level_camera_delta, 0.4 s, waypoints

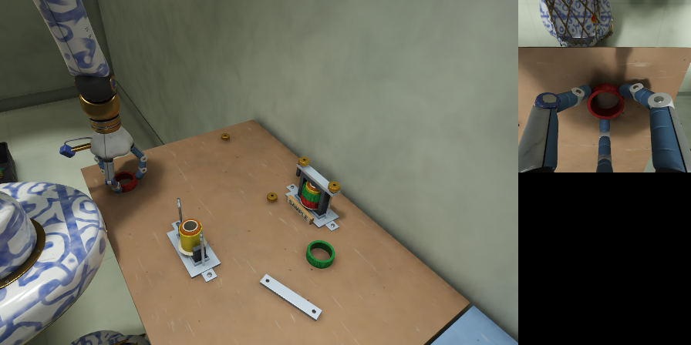R -306 557 626, 0 100 -1, -6 1 100, 55, tips 0 -31 147, 29 16 147, -37 21 147. Base. Camera 1430, 4 64 77, 100 -6 0

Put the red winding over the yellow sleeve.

R500500500500500500481t500513496i485492494m516490495 B500500500
